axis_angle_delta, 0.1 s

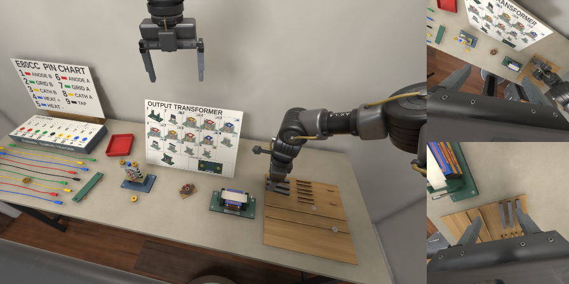R 543 -129 101, -1 0 -100, 100 -5 -1, 74. L 539 195 499, 0 0 -100, 24 -97 0, 110. Base. Camera 127 16 739, 65 13 -74, 20 -98 0

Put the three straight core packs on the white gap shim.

right position: 2.6 -3.8 -3.6; rotation: -0.18 -0.45 -0.87 0.9
left position: 0.0 0.0 0.0
base: 0.0 0.0 0.0
